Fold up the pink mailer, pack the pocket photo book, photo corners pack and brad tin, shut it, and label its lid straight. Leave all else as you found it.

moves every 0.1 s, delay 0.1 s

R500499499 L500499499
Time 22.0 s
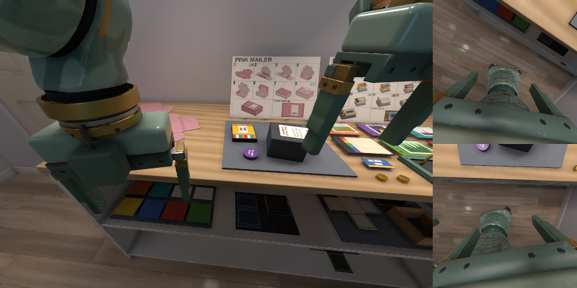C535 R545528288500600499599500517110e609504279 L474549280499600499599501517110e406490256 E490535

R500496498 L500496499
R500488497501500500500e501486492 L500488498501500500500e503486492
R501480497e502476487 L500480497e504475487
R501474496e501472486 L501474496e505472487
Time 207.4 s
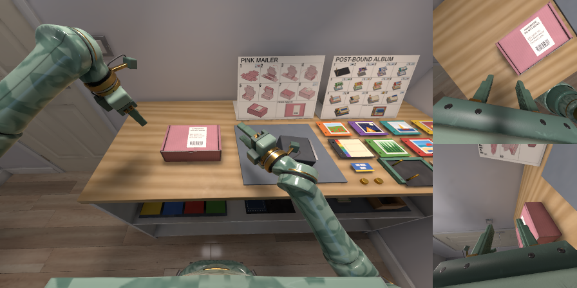C549 R520584336450512586525597501048e585611238 L438575342513596525567510426048e385552281 E500549

hold
hold
hold
hold
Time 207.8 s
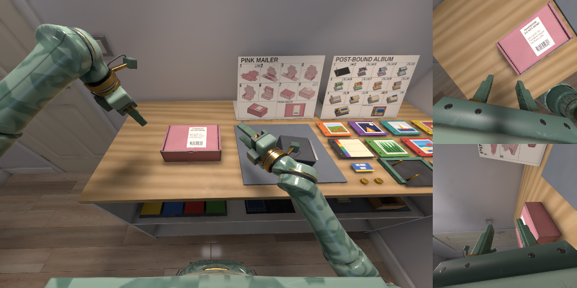C549 R520584336450512586525597501048e585611238 L438575342513596525567510426048e385552281 E500549

done
